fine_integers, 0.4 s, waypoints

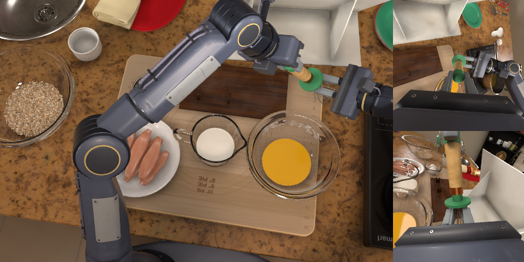R 567 -191 1084, 39 81 -43, 90 -24 37, 17. L 540 -118 1194, 18 -55 -81, -31 -82 49, 26. Base. Camera 119 3 1914, 33 7 -94, 14 -99 -2
56691,-19082,108439,-17089,-16648,-14182,1682,53994,-11758,119350,25357,-3385,3493,2551,0,0,0

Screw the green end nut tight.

56728,-19118,108397,-17026,-16714,-14125,5683,53997,-11697,119472,25330,-3406,3515,0,2,-35,-2
